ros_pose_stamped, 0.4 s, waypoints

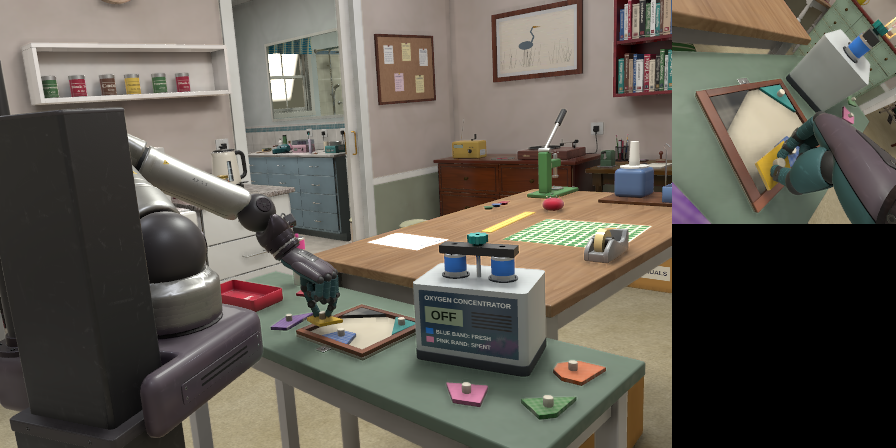R 425 -55 54, 0 0 -100, 13 -99 0, 1, tips 16 36 125, 16 60 125, 6 45 66, -10 42 59, -21 40 54. Camera -578 -569 451, 89 41 -19, 41 -91 -8
pose: {position: {x: 0.4254, y: -0.0547, z: 0.0541}, orientation: {x: -0.998, y: -0.064, z: 0.001, w: 0.002}}
gripper: {position: 0.0014}
thumb: {thumb_x: 0.0164, thumb_y: 0.0361, thumb_z: 0.1247}
index: {index_x: 0.0161, index_y: 0.0603, index_z: 0.1253}
middle: {middle_x: 0.0064, middle_y: 0.0446, middle_z: 0.0663}
ring: {ring_x: -0.0097, ring_y: 0.0419, ring_z: 0.0591}
little: {little_x: -0.0211, little_y: 0.0401, little_z: 0.0538}

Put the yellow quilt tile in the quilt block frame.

pose: {position: {x: 0.4262, y: -0.0542, z: 0.0457}, orientation: {x: -0.997, y: -0.077, z: 0.001, w: 0.001}}
gripper: {position: 0.0000}
thumb: {thumb_x: 0.0172, thumb_y: 0.0422, thumb_z: 0.1231}
index: {index_x: 0.0168, index_y: 0.0547, index_z: 0.1235}
middle: {middle_x: 0.0063, middle_y: 0.0446, middle_z: 0.0662}
ring: {ring_x: -0.0098, ring_y: 0.0421, ring_z: 0.0588}
little: {little_x: -0.0207, little_y: 0.0400, little_z: 0.0539}
